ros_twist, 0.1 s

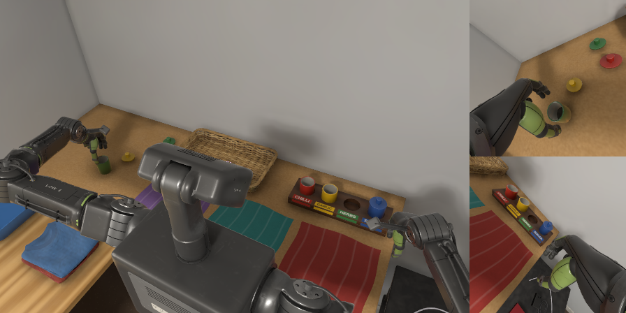R 395 -339 141, 1 0 -100, 96 29 1, 43, tips 15 18 124, 24 76 126, 6 76 125, -10 40 66, -22 39 59. L 335 684 89, 0 0 -100, -85 -52 0, 71, tips 15 -4 124, 24 -90 126, 6 -90 125, -10 -40 66, -21 -39 60. Base. Camera -290 -307 971, 63 41 -66, 51 -86 -5

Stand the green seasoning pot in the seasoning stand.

right_twist: {linear: {x: 0.000, y: 0.000, z: 0.000}, angular: {x: 0.00, y: 0.00, z: 0.00}}
right_gripper: {position: 0.043}
right_thumb: {thumb_x: 0.000, thumb_y: 0.000, thumb_z: 0.000}
right_index: {index_x: 0.000, index_y: 0.000, index_z: 0.000}
right_middle: {middle_x: 0.000, middle_y: 0.000, middle_z: 0.000}
right_ring: {ring_x: 0.000, ring_y: 0.000, ring_z: 0.000}
right_little: {little_x: 0.000, little_y: 0.000, little_z: 0.000}
left_twist: {linear: {x: 0.009, y: 0.003, z: -0.021}, angular: {x: 0.00, y: 0.00, z: 0.00}}
left_gripper: {position: 0.070}
left_thumb: {thumb_x: 0.000, thumb_y: 0.000, thumb_z: 0.000}
left_index: {index_x: 0.000, index_y: 0.000, index_z: 0.000}
left_middle: {middle_x: 0.000, middle_y: 0.000, middle_z: 0.000}
left_ring: {ring_x: 0.000, ring_y: 0.000, ring_z: 0.000}
left_little: {little_x: 0.000, little_y: 0.000, little_z: 0.000}
cmd_vel: {linear: {x: 0.000, y: 0.000}, angular: {z: 0.00}}
